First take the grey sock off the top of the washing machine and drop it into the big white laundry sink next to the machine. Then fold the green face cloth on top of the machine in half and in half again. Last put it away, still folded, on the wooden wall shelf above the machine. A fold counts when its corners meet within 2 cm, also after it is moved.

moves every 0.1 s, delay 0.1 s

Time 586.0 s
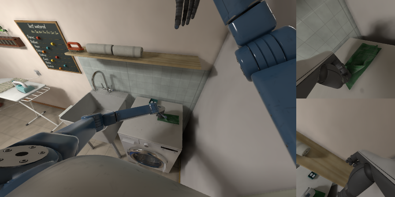C542 R539514418500600500534500594136t521484675i530648677m506649678r482650673l460647646e582525320 L529711411501600503449503414000t519436675i532430678m505429678r482430673l461427655e412632338

L499481498t506475489i496514494m501509495r500499500
L500475500t504490496i497506497m501502497r500496500l500496500
L503476502498500501500t503507501i498498499m500494499r500490500l499493500
L508480510494501504500t503514501i500485502m500494498r500487500l500490500
L513484518490503506500t503516502i500491499m500487501r500487500l500488500
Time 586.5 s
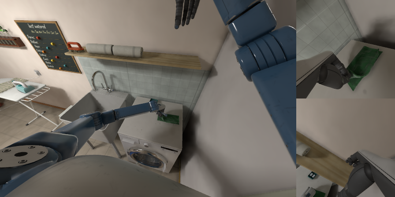C542 R539514417500600500534500594136t521485675i530648677m506649678r482650673l460647646e582526320 L529704411501600503449503414000t518438675i531430678m505428678r482428673l461425655e411629339

L516487523489503507500t502515501i500486500m501485501r500489500l500490500
L516488523489503507500t500512500i499486499m501484501r500489500l500486500e545478524
L513490517492502506500t500511500i499485500m500488500r500489500l500487500e539482518
L508492511495502504500l501490500e529487511
L504496503
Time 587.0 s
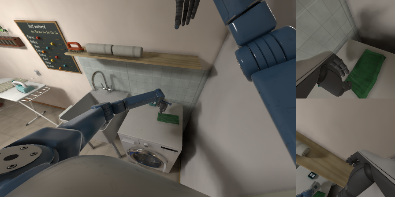C542 R539515417500600500534500594136t521485675i530648677m506649678r482650673l460647646e581525320 L535697421490598484446481418033t521460677i530407678m506406678r482406672l460403655e428619350

L501496500m500499500
hold
L500499499
hold
hold
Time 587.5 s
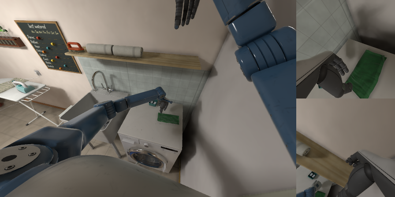C542 R539515417500600500534500594136t521484675i530648677m506649678r482650673l460647646e582526320 L536697422488598483445479419040t521464677i530403678m506403678r482402672l461399655e431618352

hold
L502498498
hold
hold
L500499499
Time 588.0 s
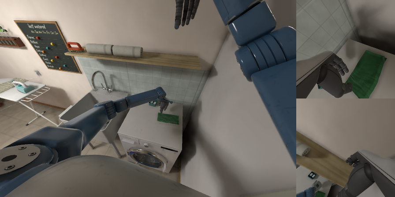C542 R539515417500600500534500594136t521484675i530648677m506649678r482650673l460647646e582526320 L536697422488598483445479419040t521464677i530403678m506403678r482402672l461399655e431618351

hold
L504500498500503500500t500503500i500497500m500497500r500497500l500497500
L510500495500510499500t500505500i500495500m500495500r500495500l500495500
L517501492500518499500
L522503490501524499500
